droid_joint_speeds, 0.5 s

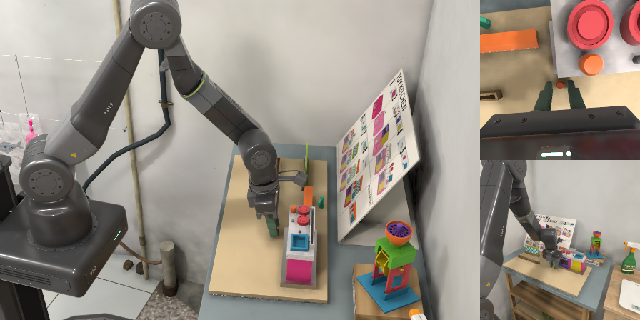R joints -26 45 95 -4 30 18, 528 152 32, 19 4 -98, 19 -98 0, 26. Torso joints 474. Base. Camera 803 -1018 1090, -24 78 -58, 95 30 0

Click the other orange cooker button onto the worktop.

[0.00, -0.05, -0.01, 0.01, 0.05, -0.01, 1.00, 0.000, 0.000, 0.000, 0.000]
